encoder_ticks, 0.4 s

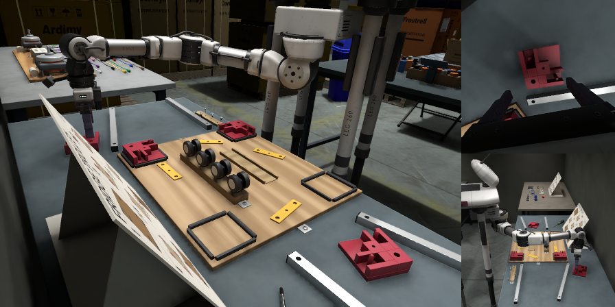R joints 76 94 -87 70 -87 94 -156, 716 -408 60, 0 0 -100, -49 -87 0, 108. Torso joints 559. Base. Camera 1132 445 420, -71 -55 -45, -63 78 5
2910,3122,1054,2845,1063,3119,267,108,559,0,0,2048

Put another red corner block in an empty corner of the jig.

2890,3122,1048,2782,1056,3114,258,108,559,0,0,2048
